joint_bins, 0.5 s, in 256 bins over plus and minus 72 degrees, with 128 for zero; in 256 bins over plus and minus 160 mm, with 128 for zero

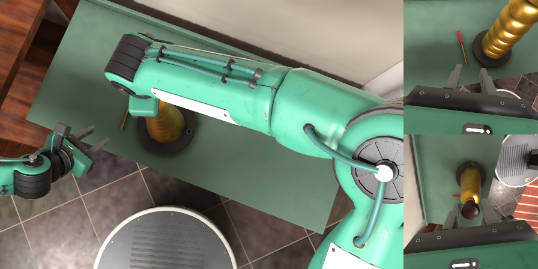R joints 123 7 -128 98 123 -57 157, 541 12 340, 0 0 -100, -100 -5 0, 43. L joints 77 56 -117 131 16 -47 73, 473 165 156, 54 -35 -77, -56 -83 0, 38. Torso joints 691. Base. Camera 368 -99 1081, 14 1 -99, 9 -100 1

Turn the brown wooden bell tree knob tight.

117 135 142 128 114 116 36 100 128 128 128 128 128 128 128 88 128 128 128 128
